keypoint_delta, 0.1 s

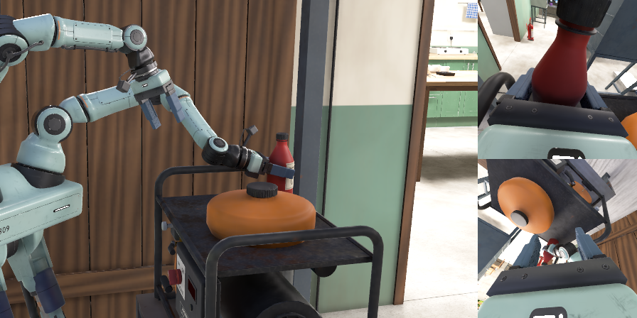R -174 290 1604, 41 91 8, -83 33 45, 69. L 154 469 1827, 94 27 22, 23 0 -97, 82. Camera 1405, 1 23 97, 100 -3 0

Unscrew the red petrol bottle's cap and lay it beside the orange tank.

R500500500 L500496500498501510502501490
